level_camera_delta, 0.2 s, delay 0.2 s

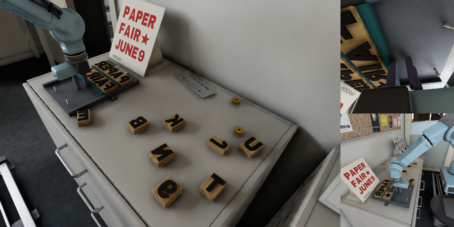R -289 411 601, 0 100 1, -71 0 -70, 17. Base. Camera 434, 2 67 74, 100 -2 0

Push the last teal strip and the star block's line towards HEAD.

R498499498 B500500500
